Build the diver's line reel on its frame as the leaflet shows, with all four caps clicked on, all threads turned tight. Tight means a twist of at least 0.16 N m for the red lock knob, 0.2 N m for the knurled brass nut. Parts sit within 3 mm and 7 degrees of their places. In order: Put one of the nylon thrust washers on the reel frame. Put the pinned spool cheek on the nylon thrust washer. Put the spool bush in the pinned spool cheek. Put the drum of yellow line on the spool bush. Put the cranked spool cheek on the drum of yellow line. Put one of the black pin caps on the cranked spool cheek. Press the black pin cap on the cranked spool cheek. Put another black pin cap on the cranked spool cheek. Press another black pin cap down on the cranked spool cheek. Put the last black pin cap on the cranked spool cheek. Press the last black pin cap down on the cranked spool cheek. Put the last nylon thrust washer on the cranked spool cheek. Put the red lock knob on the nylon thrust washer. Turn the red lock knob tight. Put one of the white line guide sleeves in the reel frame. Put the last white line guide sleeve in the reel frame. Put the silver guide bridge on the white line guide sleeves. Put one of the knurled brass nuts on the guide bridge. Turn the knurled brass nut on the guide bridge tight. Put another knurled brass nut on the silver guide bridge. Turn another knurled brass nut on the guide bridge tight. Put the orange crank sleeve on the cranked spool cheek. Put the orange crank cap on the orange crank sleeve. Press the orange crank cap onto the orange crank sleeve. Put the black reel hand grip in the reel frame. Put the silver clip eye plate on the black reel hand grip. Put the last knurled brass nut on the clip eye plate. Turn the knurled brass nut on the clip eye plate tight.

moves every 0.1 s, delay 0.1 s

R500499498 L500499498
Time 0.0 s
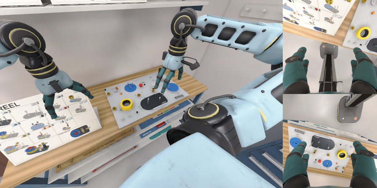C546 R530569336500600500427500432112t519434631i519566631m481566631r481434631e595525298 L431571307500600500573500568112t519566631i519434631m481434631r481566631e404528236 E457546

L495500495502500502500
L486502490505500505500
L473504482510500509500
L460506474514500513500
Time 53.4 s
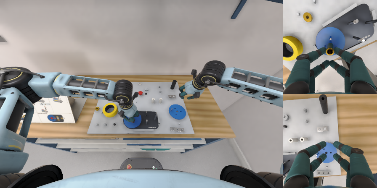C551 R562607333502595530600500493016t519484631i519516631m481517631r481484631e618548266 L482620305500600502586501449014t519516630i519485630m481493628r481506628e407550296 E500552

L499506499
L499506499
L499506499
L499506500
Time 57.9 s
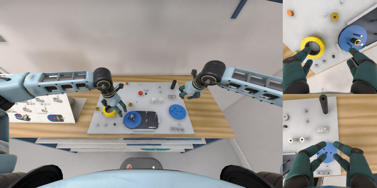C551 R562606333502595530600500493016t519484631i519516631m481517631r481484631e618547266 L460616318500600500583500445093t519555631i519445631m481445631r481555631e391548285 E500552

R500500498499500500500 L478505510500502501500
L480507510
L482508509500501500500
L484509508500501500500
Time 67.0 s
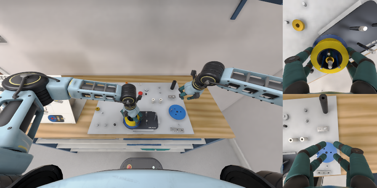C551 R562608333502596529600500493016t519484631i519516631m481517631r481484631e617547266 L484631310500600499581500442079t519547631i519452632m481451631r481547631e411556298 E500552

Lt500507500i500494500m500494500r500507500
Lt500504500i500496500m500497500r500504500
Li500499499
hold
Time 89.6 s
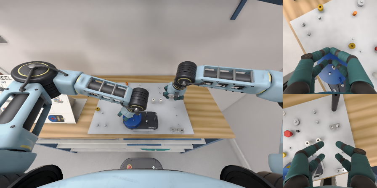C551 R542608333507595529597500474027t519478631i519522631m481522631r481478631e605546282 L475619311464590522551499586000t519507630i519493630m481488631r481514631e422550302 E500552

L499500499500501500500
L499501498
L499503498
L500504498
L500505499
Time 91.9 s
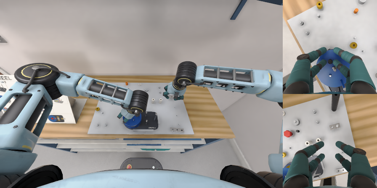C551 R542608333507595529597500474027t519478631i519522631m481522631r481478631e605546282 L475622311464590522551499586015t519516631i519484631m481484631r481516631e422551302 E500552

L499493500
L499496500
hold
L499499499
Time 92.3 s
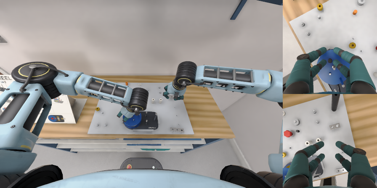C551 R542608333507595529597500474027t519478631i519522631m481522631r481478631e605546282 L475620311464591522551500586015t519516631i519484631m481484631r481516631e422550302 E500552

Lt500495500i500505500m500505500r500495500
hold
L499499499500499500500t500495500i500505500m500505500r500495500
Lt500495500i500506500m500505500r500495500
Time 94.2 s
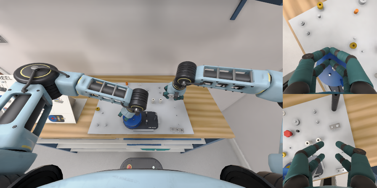C551 R542608334508595529597500474027t519478631i519522631m481522631r481478631e605546283 L475621311464591521551500586000t519506631i519494631m481493630r481506630e422551302 E500552

Li500505498
L499503499t500497499
L499494500500501501500i500505498r500496499
R498500500500501500500t500501500i500499500m500499500r500501500 L496484504500502501500t500498499
R492504506501506500500t500505498i500492498m500493498r500507498 L484480519500508500500t500502500i500500499m500500499r500501500
R483510513502512499500t500502500i500497500m500497500r500503500 L470482535500515500500t500509500i500491500m500492500r500508500
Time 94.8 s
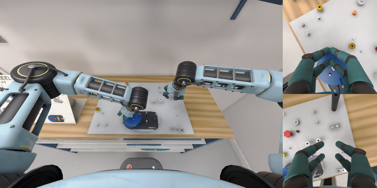C551 R541608334508595529596500472024t519480631i519520631m481521631r481480631e604546283 L474617313464591522554501584000t519507631i519494631m481493630r481506631e419548301 E500552

R470518525503522498500t500506498i500491497m500491497r500509497 L458486549500521500500t500514500i500486500m500487501r500513501
R460524535504529498500t500499500i500499500m500500501r500500501 L452489556501523500500
R452530541505535497500t500499501i500502501m500502501r500498501 L450491558501524500500
R450532544506538496500 L451491559501525500500t500502500
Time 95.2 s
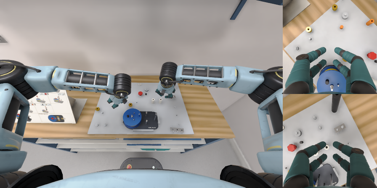C551 R532615344518594528585499448016t519483630i519515630m481516630r481484630e593548293 L461614330470591529571500570022t519520631i519482631m481482631r481517631e407545296 E500552

R450531542506538496500t500499501i500503501 L451491559501525500500i500499500m500499500
R453528538506535496500m500501500 L452490558501525500500t500499500e473498479
R462522529505527497500 L454491555501524500500e481498484
R473516520504519497500 L458491550501522500500t500499500i500501500
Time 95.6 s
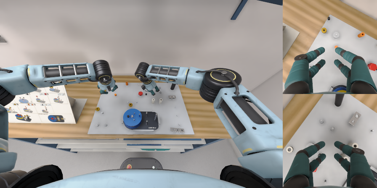C551 R516626358534592520554498416021t519481631i519519631m481519631r481481631e562557303 L445611351481591536589501545024t519520631i519480631m481480631r481519632e395544288 E500552

R486508511504511499500 L468493539501517500500t500499500
R495503504 L478494528502512500500
L489496515502507500500
hold
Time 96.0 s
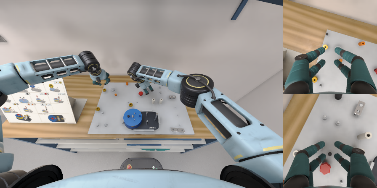C551 R511629362539591518542500409022t519481631i519519631m481519631r481481631e544561301 L434609365489591540596500527022t519519631i519481631m481480631r481519632e392544285 E500552

L500499501
hold
hold
hold
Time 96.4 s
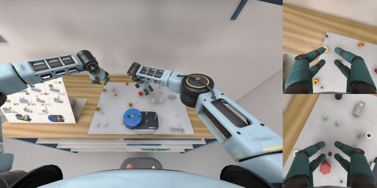C551 R511629363538590518542501409022t519481631i519519631m481519631r481481631e544561301 L433609366490591541597500525022t519519631i519481631m481480631r481519632e392544284 E500552

hold
L502499498
L503498498
hold
hold
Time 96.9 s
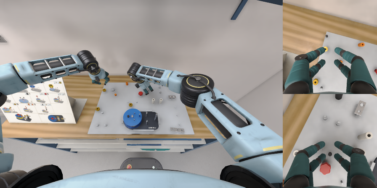C551 R511629363538590518542501409022t519481631i519519631m481519631r481481631e544561301 L433608366489591541597500525022t519519631i519481631m481480631r481519632e392544284 E500552

hold
R501508498499500500500
R501516498
R501520497
R502518498
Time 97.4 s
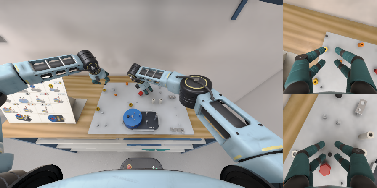C551 R510633362539591517542500409022t519481631i519519631m481519631r481481631e542564300 L433608366489591541597500525022t519519631i519481631m481480631r481519632e392544284 E500552

R501511498
hold
hold
hold
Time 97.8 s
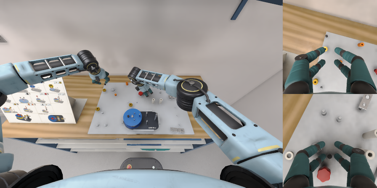C551 R511636363539591518542500409022t519481631i519519631m481519631r481481631e541565300 L433608366489591541597500525022t519519631i519481631m481480631r481519632e392544285 E500552

hold
R501501498
Rt500506500i500495500m500496500r500504500
hold
Rt500506500i500495500m500496500r500505500
Rt500506500i500495500m500496500r500505500
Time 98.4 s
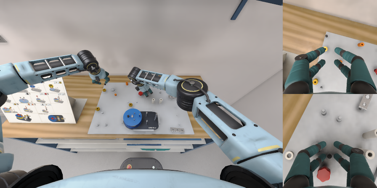C551 R511636362538591518542500409015t519485631i519516631m481517631r481483631e541565300 L433608366490591541597500525022t519519631i519481631m481480631r481519632e392544285 E500552

Rt500506500i500495500m500496500r500505500
R502501499t500506500i500495500m500496500r500505500
Rt500506500i500495500m500496500r500505500
Ri500495500m500501500r500501500
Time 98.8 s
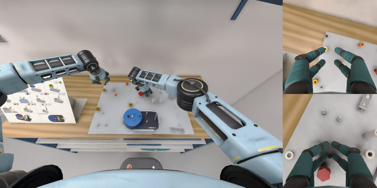C551 R511636363538591518542500409002t519492632i519510631m481513631r481486631e542565300 L433608366490591541597500525022t519519631i519481631m481480631r481519632e392544285 E500552

R502500498t500502499i500499499m500499499r500501499
R502494498t500504497i500494497m500494497r500506497
R502486498t500503498i500495497m500494498r500506498
R501479498i500495498
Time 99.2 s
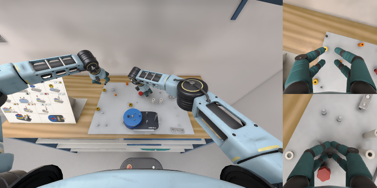C551 R511636362538591518542500409000t519495631i519508631m481513631r481487631e542565300 L433608366489591541597500525022t519519631i519481631m481480631r481519632e392544285 E500552

R501477498 L501499498
R501483498t500503499
hold
hold
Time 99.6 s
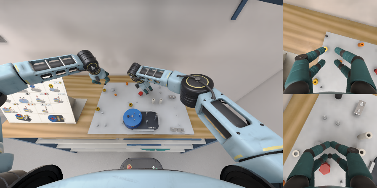C551 R511629362538591518542500409000t519495631i519508631m481513631r481488631e544561301 L433608366489591541597500525022t519519631i519481631m481480631r481519632e392544285 E500552

hold
R497495488500493500500
R492490475500485500500t500502499
R485482457500473500500
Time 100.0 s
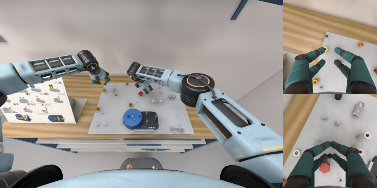C551 R510628360538591519546500411000t519495631i519508631m481513631r481488631e548559302 L433608366490591541597500525022t519519631i519481631m481480631r481519632e392544284 E500552

R480477443499464500500i500496499
R476473433499458499500i500496498
R473471427499455499500
R472471425499454499500e515475499
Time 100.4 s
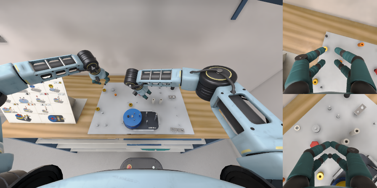C551 R503621344528590533575500434000t519495631i519508631m481513631r481488631e558553303 L433608366490591541597500525022t519519631i519481631m481480631r481519632e391544284 E500552

R472473425498454499500
R473486429498456499500
R476501437498460499500
R484516456499473500500i500497499
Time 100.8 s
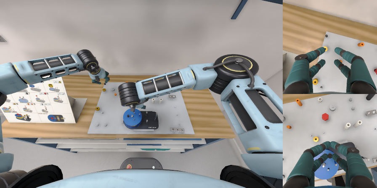C551 R492611319507590543599499484000t519495631i519508631m481513631r481488631e562545303 L433608366490591541597500525022t519519631i519481631m481480631r481519632e392544285 E500552

R492523476499486500500
R498519491t500502499
hold
hold
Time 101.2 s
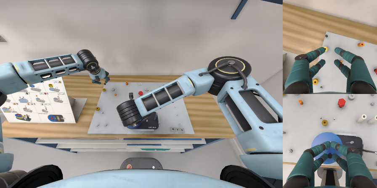C551 R487618308498590543600498509000t519495631i519508631m481513631r481488631e560548303 L433608366490591541597500525022t519519631i519481631m481480631r481519632e392544285 E500552

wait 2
L501499499
R501500499
R501501499500500501500
R502503499
R502504499
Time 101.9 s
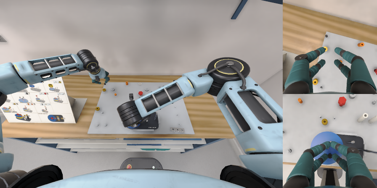C551 R487618308497590542600499509000t519495631i519508631m481513631r481488631e560548303 L433608366490591541597500525022t519519631i519481631m481480631r481519632e392544285 E500552

R502504499
R501504499
R501504499
R501505499
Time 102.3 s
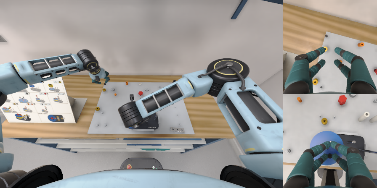C551 R487620308497591542600499509000t519495631i519508631m481513631r481488631e560549303 L433608366489591541597500525022t519519631i519481631m481480631r481519632e392544285 E500552

R501504499
hold
hold
hold
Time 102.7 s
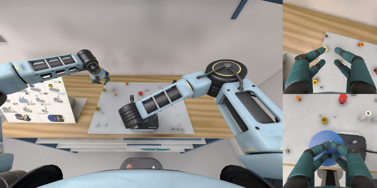C551 R487621308497590542600499509000t519495631i519508631m481513631r481488631e560550303 L433608366489591541597500525022t519519631i519481631m481480631r481519632e392544285 E500552

Rt500501499
Rt500497500i500501499m500498499r500502499
Rt500491500i500507500m500501500r500498500
Rt500489500i500509500m500503500r500497500
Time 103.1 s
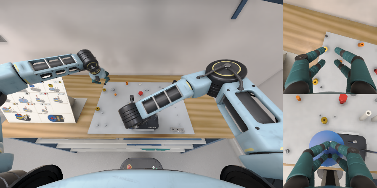C551 R487621308497590542600499509000t519493631i519509630m481513631r481487631e560550303 L433608366489591541597500525022t519519631i519481631m481480631r481519632e392544285 E500552

Rm500503500r500497500
hold
R501498499
R501496499t500500501i500500501
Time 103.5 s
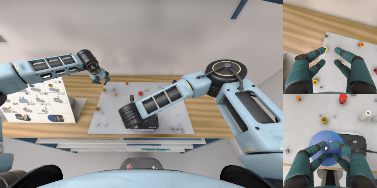C551 R487621308497590542600499509017t519483631i519517631m481516631r481484631e560550303 L433608366489591541597500525022t519519631i519481631m481480631r481519632e392544285 E500552

R501493499
R501492499500499501500t500501500i500499500
R501493499
hold
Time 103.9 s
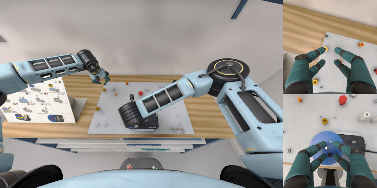C551 R487619308496590542600500509016t519484631i519516631m481516631r481484631e560549303 L433608366490591541597500525022t519519631i519481631m481480631r481519632e392544285 E500552

hold
hold
Rt500504500i500496500m500496500r500505500
hold
Rt500504500i500496500m500496500
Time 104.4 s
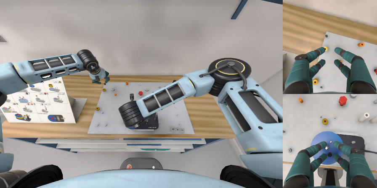C551 R487619308496591542600500510012t519486631i519514631m481515631r481486631e561548303 L433608366490591541597500525022t519519631i519481631m481480631r481519632e392544285 E500552

Rt500504500i500496500m500496500r500505500
Rt500504500i500496500m500496500r500505500
Rt500504500i500496500m500496500r500505500
Rt500505500i500496500m500496500r500505500
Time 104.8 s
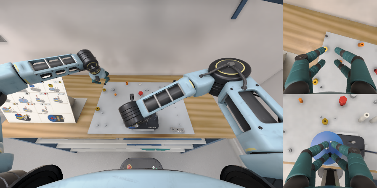C551 R487619308496591542600500510003t519491631i519510631m481510631r481491631e561548303 L433608366489591541597500525022t519519631i519481631m481480631r481519632e392544285 E500552

Rt500504500i500496500m500496500r500504500
R501501499t500503500i500496500m500496500
R501504499t500503499i500495498m500495498r500505498
R501506499t500504498i500494497m500494497r500507497
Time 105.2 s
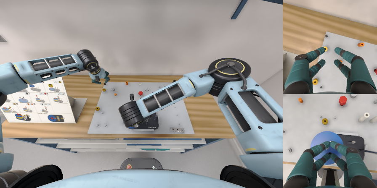C551 R487619308496591542600500510000t519494631i519507632m481508631r481494632e561548303 L433608366489591541597500525022t519519631i519481631m481480631r481519632e392544285 E500552

R501506499
R502506499i500494498
Rm500494498
R502506500
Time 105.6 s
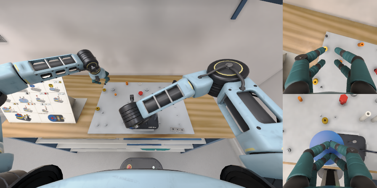C551 R487620308495591542600500510000t519495631i519507631m481507631r481495631e561549304 L433608366489591541597500525022t519519631i519481631m481480631r481519632e392544285 E500552

Ri500495498m500495498r500505498
Rm500495498
hold
Rt500503499
Rr500504499
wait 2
R502502500i500496498m500496499
R502495500
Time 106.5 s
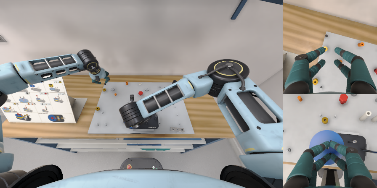C551 R487620308495591542600501510000t519494631i519507631m481508630r481495630e561549304 L433608366489591541597500525022t519519631i519481631m481480631r481519632e392544285 E500552

R504486501t500502499
R509476503r500504498
R518472506501499500500t500501498i500497498m500497498r500502498
R531478512500497500500t500492500i500506500m500506500r500493500
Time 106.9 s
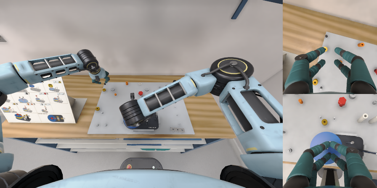C551 R489615308496591542600500510000t519494631i519507631m481508631r481495631e565545302 L433608366490591541597500525022t519519631i519481631m481480631r481519632e392544284 E500552

R542486518500496500500t500481501i500518501m500518501r500480501
R548492521500496500500t500477501i500523501m500522501r500476501
R550495522500496500500i500518500r500481500 L500502502500501500500
R550496522500496500500t500492499e554495475 L496508509500502500500
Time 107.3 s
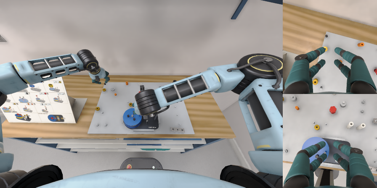C551 R501610314493591542599501514026t519478632i519520632m481521632r481480632e579543299 L433608366490591541597500525022t519519631i519481631m481480631r481519632e392544285 E500552

R550497522500496500500e549496472 L491518520500504500500
R550497521500497499500r500499500 L486529532500507500500
R550498521500497499500 L482537542500509500500
R549498521500496500500t500501500i500499500m500499500r500501500 L480540546501510500500
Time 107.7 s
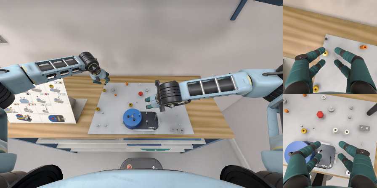C551 R519610322491591542598501519043t519470631i519530631m481530631r481470631e597543290 L431615373492591541598500521022t519519631i519481631m481480631r481519632e394547288 E500552

R546498520500496500500 L481537542501509500500
R541497518500497500500 L485529532502507500500
R534497514501498499500 L490519522502505500500
R526498510501498499500
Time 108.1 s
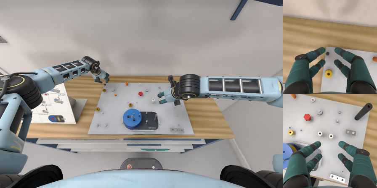C551 R537610330489591541597501524042t519471631i519529631m481529631r481471631e612545275 L424629389497591541600499509022t519519631i519481631m481480631r481519632e406558295 E500552

R518498507
L499500500
R504499501500500500500
hold
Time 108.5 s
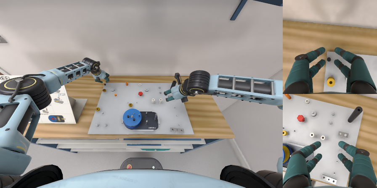C551 R542609333489590541597501526042t519471631i519529631m481529631r481471631e614545272 L423630391497591542600499508022t519519631i519481631m481480631r481519632e407559296 E500552

R500500499
hold
L500499498
hold
R498499499
hold
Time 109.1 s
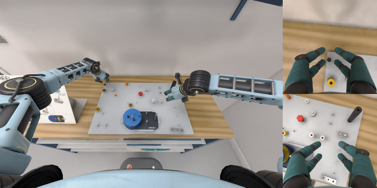C551 R543609333488590541597501526042t519471631i519529631m481529631r481471631e614545272 L423631391497591542600499508022t519519631i519481631m481480631r481519632e407559296 E500552

hold
hold
R500500499 L499507499500500501500
L498514499
L498518499
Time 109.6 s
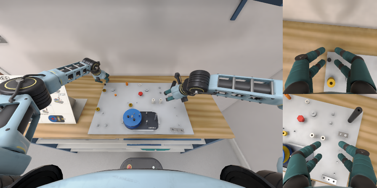C551 R542609333488590541597501526042t519471631i519529631m481529631r481471631e614545272 L423631391497591542600500508022t519519631i519481631m481480631r481519632e408559296 E500552

L499517499
L500510499
L500505498
hold
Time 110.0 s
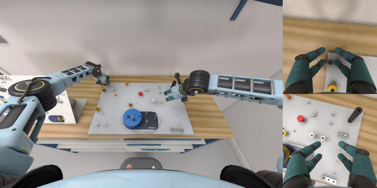C551 R542609333488590541597501526042t519471631i519529631m481529631r481471631e614545272 L422637391497591542600500508022t519519631i519481631m481480631r481519631e410562296 E500552

hold
Lt500495500i500505500m500505500r500495500
hold
Lt500495500i500505500m500505500
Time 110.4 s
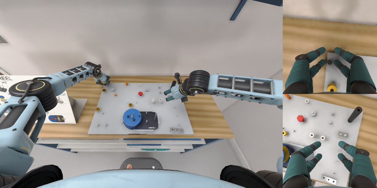C551 R542609333488590541597501526042t519471631i519529631m481529631r481471631e613545273 L422637392497591542600500508018t519517631i519483631m481482631r481518631e410562297 E500552

Lt500495500i500505500m500506500r500495500
Lt500495500i500505500m500505500r500495500
Lt500495500i500505500m500506500r500495500
Lt500495500i500505500m500501500r500499500
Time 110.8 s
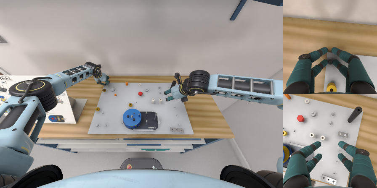C551 R542609333488590541597501526042t519471631i519529631m481529631r481471631e613545273 L422637392497591542600500508006t519511631i519489631m481488632r481515631e410562297 E500552

Lt500495500i500505500
Lt500496500i500505500
Lt500499499i500502499m500505498r500495499
L499501499t500496498i500507497m500510496r500490497
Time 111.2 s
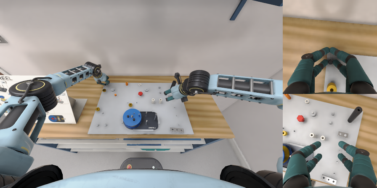C551 R542609333488590541597501526042t519471631i519529631m481529631r481471631e613545273 L422637392497591542600500508000t519506631i519493632m481488632r481516631e410562297 E500552

L499494499t500498498i500504497m500507497r500493498
L499487499i500503498m500506498
L499479499
L500477498
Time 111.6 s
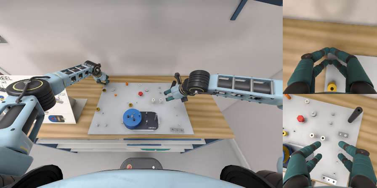C551 R542609333488590541597501526042t519471631i519529631m481529631r481471631e614545272 L422634391496591542600500508000t519506630i519493630m481490631r481515631e409560296 E500552

L500482498
hold
hold
L500499499
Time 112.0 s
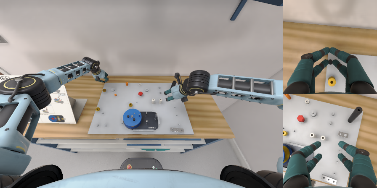C551 R542609333488590541597501526042t519471631i519529631m481529631r481471631e614545272 L422629391496591542600500508000t519506630i519493630m481490631r481515631e407558296 E500552

hold
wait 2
L499499498
L498499498
hold
